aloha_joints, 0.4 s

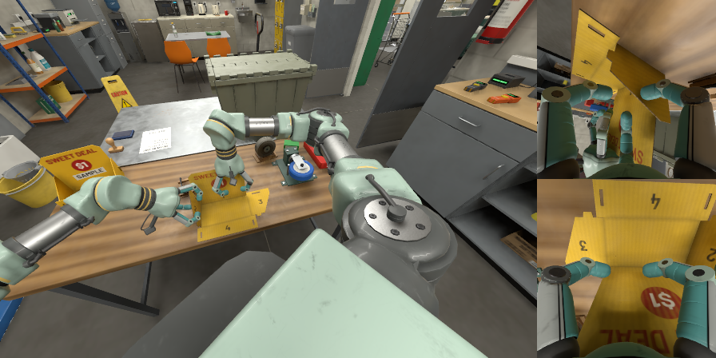R joints 74 50 -76 107 -134 116 165, 459 -258 911, -6 4 -100, 84 54 -3, 49, tips 0 -32 133, 28 16 133, -28 16 133. L joints 76 14 -89 84 -97 61 84, 489 -126 901, -10 -63 -77, 76 45 -47, 43, tips 0 30 132, 25 -15 133, -25 -15 133. Torso joints 369. Base. Head -45 47. Camera 80 -56 1404, 48 -48 -73, -70 -71 0
[1.330, 0.242, -1.551, 1.473, -1.697, 1.072, 1.465, 0.30, 0.000, 0.030, 0.132, 0.025, -0.015, 0.133, -0.025, -0.015, 0.133, 1.291, 0.877, -1.323, 1.876, -2.340, 2.024, 2.875, 0.34, 0.000, -0.032, 0.133, 0.028, 0.016, 0.133, -0.028, 0.016, 0.133, 0.369, 0.000, 0.000, 0.000, -0.779, 0.819]

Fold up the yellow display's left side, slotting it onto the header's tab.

[1.335, 0.205, -1.555, 1.476, -1.719, 1.063, 1.519, 0.30, 0.000, 0.029, 0.132, 0.026, -0.015, 0.133, -0.025, -0.015, 0.133, 1.271, 0.871, -1.331, 1.852, -2.331, 2.013, 2.861, 0.34, 0.000, -0.032, 0.133, 0.028, 0.016, 0.133, -0.028, 0.016, 0.133, 0.369, 0.000, 0.000, 0.000, -0.778, 0.819]
